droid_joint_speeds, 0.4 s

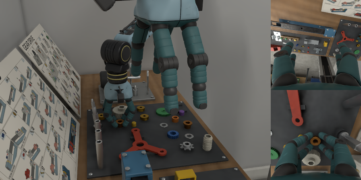R joints 38 38 -67 78 53 -71 46, 460 -230 877, 0 0 -100, 99 -14 0, 13, tips 19 -15 131, 19 15 131, -19 15 131, -19 -15 131. L joints 72 40 -70 98 -102 100 -35, 489 164 1156, 0 0 -100, 0 -100 0, 112, tips 19 66 131, 19 -66 131, -19 -66 131, -19 66 131. Torso joints 901. Base. Camera 627 473 1286, -28 -88 -39, -95 31 -2

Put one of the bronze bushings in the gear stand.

[0.00, 0.00, 0.00, 0.00, 0.00, 0.00, 0.00, 1.00, 0.000, 0.013, 0.000, 0.000, -0.011, 0.000, 0.000, -0.014, 0.000, 0.000, 0.011, 0.000, 0.00, 0.00, 0.00, 0.00, 0.00, 0.00, 0.00, 0.00, 0.000, 0.000, 0.000, 0.000, 0.000, 0.000, 0.000, 0.000, 0.000, 0.000, 0.000, 0.000, 0.000, 0.000, 0.000, 0.000]
